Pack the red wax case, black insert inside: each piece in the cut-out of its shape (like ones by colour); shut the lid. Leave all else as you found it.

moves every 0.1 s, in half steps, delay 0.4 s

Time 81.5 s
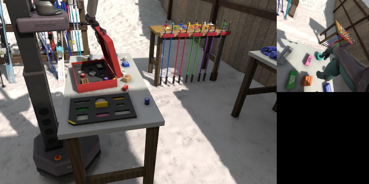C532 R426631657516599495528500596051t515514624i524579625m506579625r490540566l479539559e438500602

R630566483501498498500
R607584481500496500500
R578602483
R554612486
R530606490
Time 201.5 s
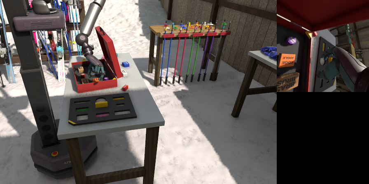C532 R435645524481593469595510472050t514514624i524579625m506579625r490541566l479539559e443530599

R529502400527548501500e464430294
R529504406523548500500e448444304
R527506414521550500500e436456317
R525508422517550499500
R522510431516552496500
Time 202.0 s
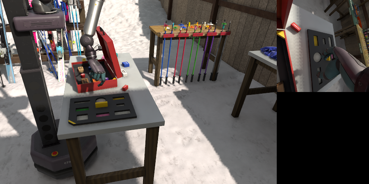C532 R440644507471595494582522447050t515514624i524579625m506579625r490541566l479539559e448513563

R520512439514552496500
R518514445512552495500
R516518451512554495500
R518522453510554495500
R517528457510552495500
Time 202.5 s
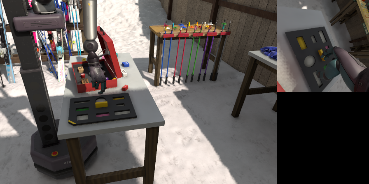C532 R445646491472595517562531428050t514514624i524579625m506579625r490541566l479539559e437505529

R513534462508546494500
R510538474506534495500
R504540485503522497500
R502530492
hold
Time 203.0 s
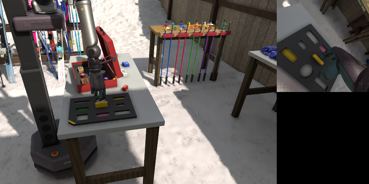C532 R450650482484593532535536413050t514514624i524579625m506579625r490541566l479539559e428509513

hold
hold
hold
hold
hold
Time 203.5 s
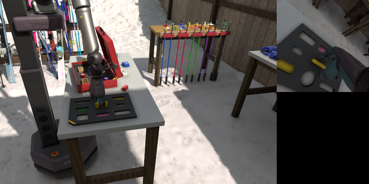C532 R451656479491593536522537410050t514514624i524579625m506579625r490541566l479539559e427516509

hold
hold
R497498503
R496498505
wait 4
R498512501t501512500i500488500m500488500
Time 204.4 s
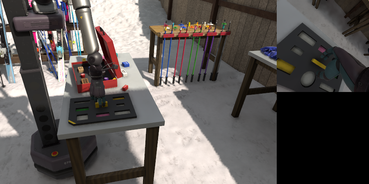C532 R451657479491593536521537410050t514514624i524579625m506579625r490541566l479539559e427516510

R498526501
R497538503t500511500i500489500
R499540504t500505499i500498499m500498499
R499530504t500502500i500498500m500499500
Rt500504499i499496499m500496499r500500499
Rt500500501i500499500m500499500r500499500
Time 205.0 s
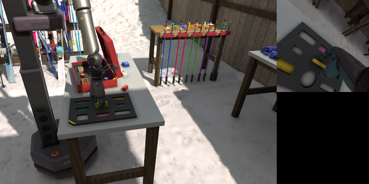C532 R451659479491593536521537410030t515524625i524569626m506569625r490541566l479539559e428517510

Rt500506498i500497499m500497499r500500499
R498500501t500499501i500502501m500501501r500500501
Rt500499500
Rt500502501i500497501m500496501
Rt500504500i500495500m500495500
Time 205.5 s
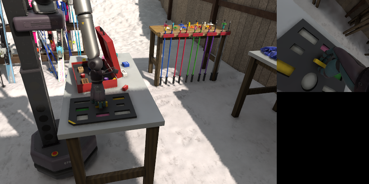C532 R451663479491593536521537410021t515528624i523565625m506565625r490541565l479539559e429522510

Rt500505500i500494500m500494500
Rt500505500i500494500
Rt499500500i500498499m500499499
Rt500506498i499496498m500496498r500500499
Rt501513495i499494497m500494496r500500497l500500497
Rt502518493i499492497m500492496
R498496499t502516495r500500497l501500497
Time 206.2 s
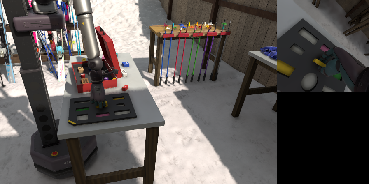C532 R451664479491593536521537410015t515532625i524562626m506562626r490540566l479539559e429523510

R498482499i499492498r500500497l501501498
R498468499m499492497l501501498
R498454499r500500497l500500498
R498450499i498491497r500500497l500500498
R498458501
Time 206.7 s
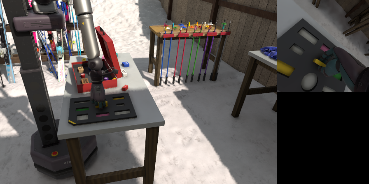C532 R451664479491593536521537410011t515534624i524560625m507560625r490540563l479540556e429523510

Rr500501497l500501498
hold
hold
Rt501513495r500501499l500501499
hold
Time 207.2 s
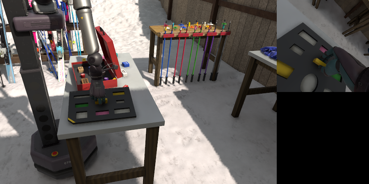C532 R451657479491593536521537410010t516535624i524561626m506560625r490540559l479540553e428517510

hold
R498476501r500501499
R496458501
R488438507501496498500
R478430512501492498500
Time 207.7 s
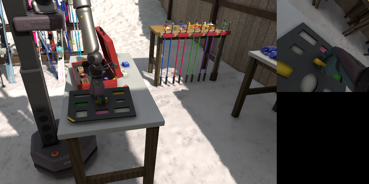C532 R451656479491593536521537410010t516535624i524561626m506560625r490542557l478542551e428515510

R459432526500484500500
R441436537498476499500
R430448546498466501500
R426460554498458499500
R431470553498452499500
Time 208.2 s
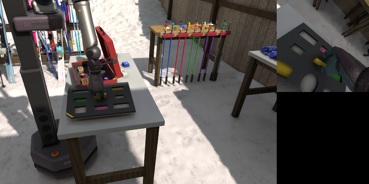C532 R450648480491593536523537410010t516535623i524561626m506560625r490542556l478542551e426509511

R437478553498448499500e508476529
R442484550498446499500e516486532
R444488550498446499500e520492533
R446490549498446499500e517498528
R449490546498448499500
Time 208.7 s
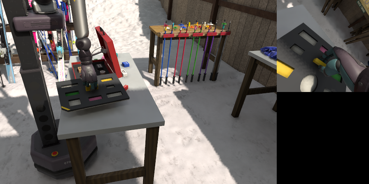C532 R437640489483593531544535418010t516535623i524561626m506560625r490542556l478542551e424497515

R453490547498446499500
R456492550499446498500
R461492555499446498500t500513496
R464494558501448498500
R473494565500448500500
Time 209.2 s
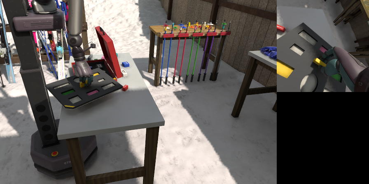C532 R427639497474594522570534437010t516535623i524561626m506560625r490542556l478542551e428496522

R479494571498448499500
R491494583499446498500
R502496592499446498500
R519496607499448498500
R533498622499448498500
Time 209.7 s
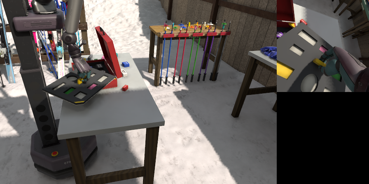C532 R420638507469594511588533465010t515535624i524560626m506560625r490542556l478542551e432497527

R542498637499450496500
R539498647499452496500e529502636
R524498655501454496500e523506644
R504498657501456496500e515508648
R478498654501460496500e506514643
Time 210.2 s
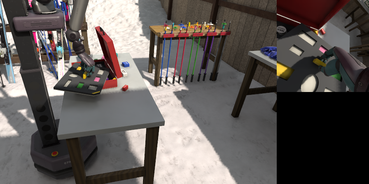C532 R423638525469595499595531497010t515535624i524560626m506560625r490542556l478542551e439499540

R456498645501464496500
R447502624499470498500
R448508601501476498500
R460516572501484498500
R472522546501490498500
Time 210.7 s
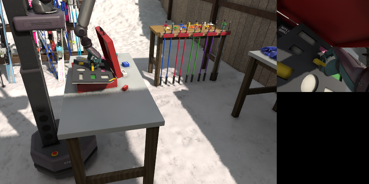C532 R427638551472596491593529522010t515535624i524560626m506560625r490542556l478542551e444500567

R485518525
hold
hold
hold
hold
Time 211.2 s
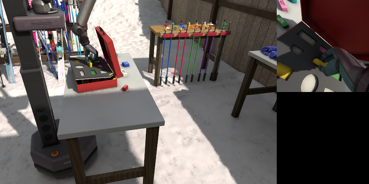C532 R419641571476596486589528536010t515535624i524560625m506560625r490542556l478542551e443506586

hold
hold
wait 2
R501498498
hold
hold
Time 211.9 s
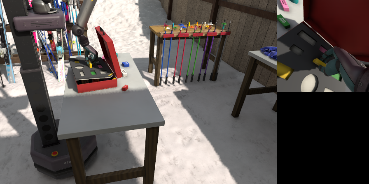C532 R418642572476596486589527537010t515535624i524560625m506560625r490542556l478542551e444509588

R499496498
R499496498
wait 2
R502506501499502498500
R504516501500504494500
R505520506500506494500
R506518508500506494500
R507512512
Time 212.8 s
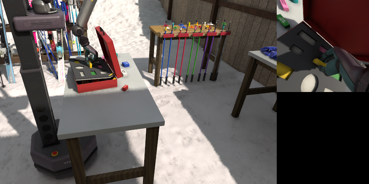C532 R418642571476596486589527537010t515535624i524560625m506560625r490542556l478542551e444509588

R508506515
R510502517
R507498519
R506500514502500499500
R504504509t502513495i499490496m500493497
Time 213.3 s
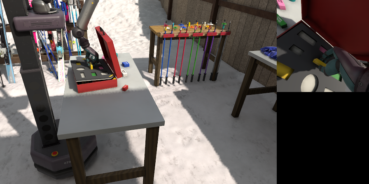C532 R420646572479597487591525534010t515535624i524560625m506560625r490542556l478542551e444513590

R501510504503500497500
R498514499505500497500
R497516497506500495500
R497518497507500496500
R497518497
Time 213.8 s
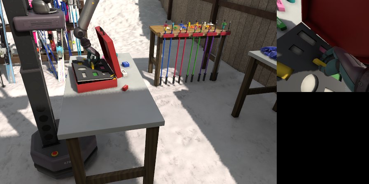C532 R421647576480597487591524534010t515535624i524560625m506560625r490542556l478542551e444513592

R497516497506500495500
R497512497
hold
hold
hold
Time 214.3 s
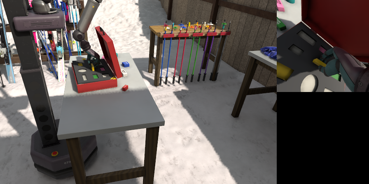C532 R421650575482598490592521534010t515535624i524559625m507560625r490542556l478542551e446519589

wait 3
R498500499t501507498i499496499m499497499
R498498499t499500500i500499500m500499500
R498496499t500498500i500502500m500502500
R499494498t500496500i500504500m501504500
R498484499t500490500i500511500m500512500r500499502l500499501
R500474500t500487500i500513500m500513500r500497503l501498505
R502466509t500490500r500498506l500499503
